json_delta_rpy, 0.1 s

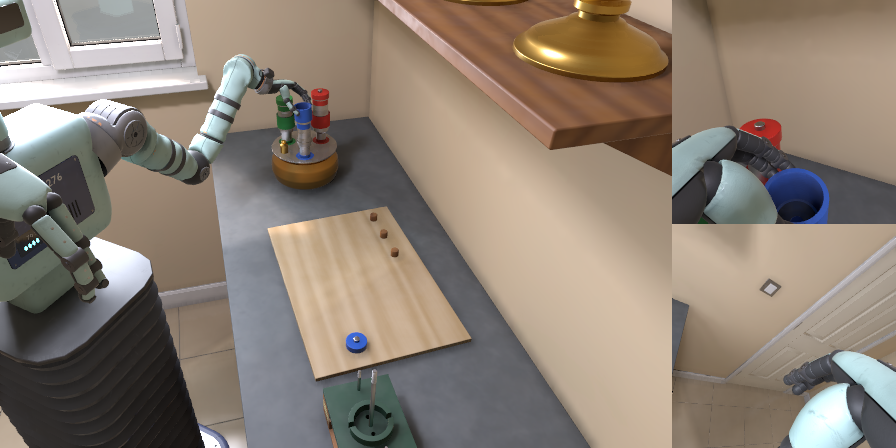R 496 -260 632, 0 0 -100, 100 0 0, 81, tips 13 -10 103, 18 89 104, 3 90 105. L 186 753 270, 66 0 -75, -4 -100 -3, 45, tips 13 -9 105, 20 -66 105, 5 -67 105. Base. Camera 841 -446 920, -33 71 -62, 91 42 0

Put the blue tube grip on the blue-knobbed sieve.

{"left": {"position": {"x": 0.2, "y": -0.4, "z": -1.2}, "rotation": {"roll": -1.0, "pitch": 0.5, "yaw": 0.1}, "grip": 0.38}}
